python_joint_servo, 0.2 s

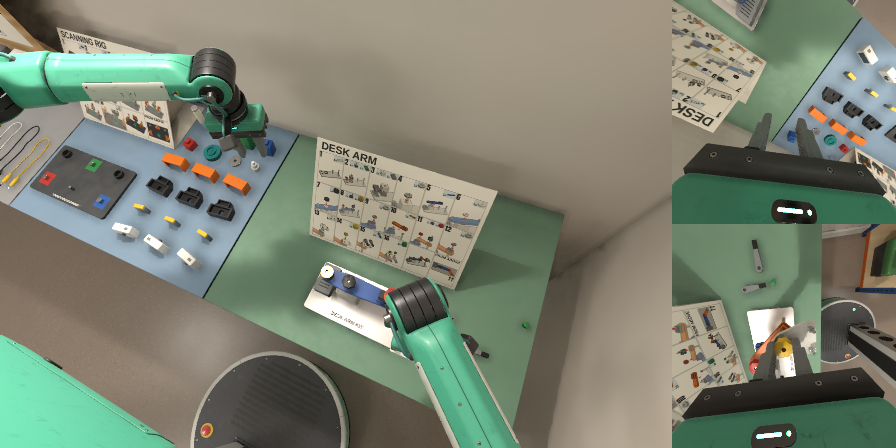R joints 19 59 -42 120 -126 90 133, 426 -334 203, 1 -3 -100, -100 -7 -1, 23. L joints 84 29 -96 90 -95 81 -96, 624 115 321, 0 0 -100, -39 92 0, 37. Torso joints 869. Base. Camera 290 -330 968, 34 27 -90, 43 -90 -11
right.servo_j([0.331, 1.031, -0.731, 2.100, -2.206, 1.569, 2.315])
right.gripper.move(0.023)
left.servo_j([1.468, 0.509, -1.675, 1.568, -1.662, 1.413, -1.673])
left.gripper.move(0.037)
torso.move(0.869)
base.move(0.000, 0.000, 0.000)

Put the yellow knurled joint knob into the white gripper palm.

right.servo_j([0.263, 0.994, -0.642, 2.102, -2.242, 1.598, 2.747])
right.gripper.move(0.000)
left.servo_j([1.468, 0.509, -1.675, 1.569, -1.662, 1.413, -1.673])
